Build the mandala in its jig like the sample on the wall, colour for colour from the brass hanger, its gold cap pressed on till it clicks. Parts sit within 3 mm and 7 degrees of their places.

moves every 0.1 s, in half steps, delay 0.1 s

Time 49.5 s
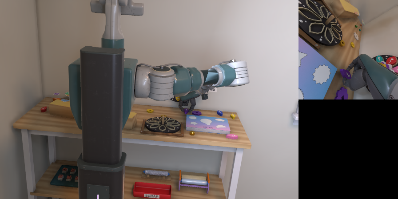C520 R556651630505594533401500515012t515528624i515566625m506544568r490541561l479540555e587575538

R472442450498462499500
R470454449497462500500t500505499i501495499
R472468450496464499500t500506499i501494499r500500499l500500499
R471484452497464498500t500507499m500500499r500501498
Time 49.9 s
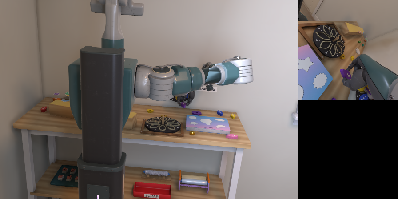C520 R551639620497595532401501487012t515528624i515565625m506544568r490541561l479540555e588571534

R469494453498462499500i501493499m500501498l500501498
R471498455498462499500t501505499i501495499
R473498456497464498500t501504499m500501500l501500500
R472498457497464498500i500496499m500500501r500500501l500499501
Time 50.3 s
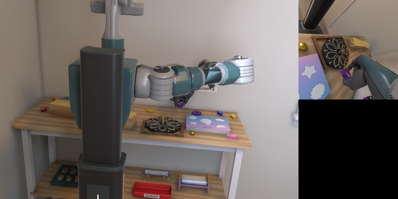C520 R545637610490595529408502460012t514528624i515565626m506544566r490542559l479541553e589571533

R472500460497464498500e495494511
R474500461497464498500m500499501l500500501e493492513
R472498463498462499500e493494513
R473498466498462499500
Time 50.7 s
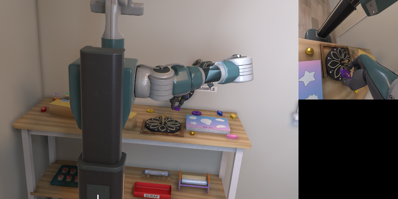C520 R539637601484596524422503437012t515528624i515566626m506544567r490542560l478540554e588570535

R473498469497464498500
R474500471497464498500
R474500474498464499500
R476498475498464499500
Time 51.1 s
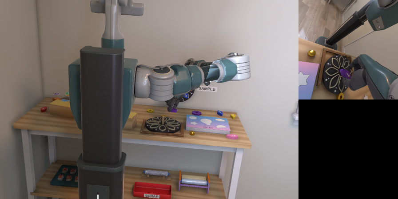C520 R533637595480596517443503418012t515528624i515566626m506544567r490542560l479540554e586569538

R475498477497462498500
R475498480497462498500
R476498482498464499500
R476500485498464499500
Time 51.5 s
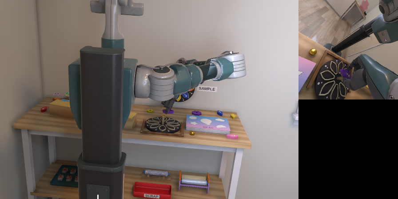C520 R528637590477597509468502405012t515528624i515566626m506544567r490542560l479540554e583568544

R478500486498462499500e477492532
R478500489498462499500e474486533
R478498489500464497500e476492530
R477498491500464497500
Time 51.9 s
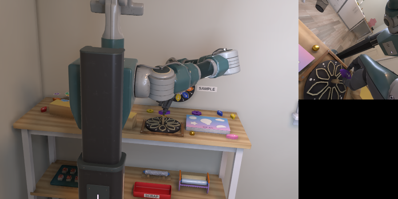C520 R524637587476597502495501400012t515528624i515566626m506544567r490542560l479540554e578566550

R479500492498462499500
R479500495498462499500
R478502496501464498500
R478510496501464498500t499504500i501495499
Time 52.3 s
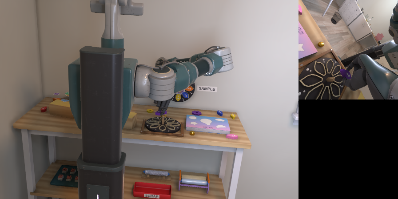C520 R520637585478597494523500403012t515528624i515566626m506544567r490542560l479540554e573566556

R478522496500464500500
R481532496498462499500
R485534497501464498500
R487530498501470498500
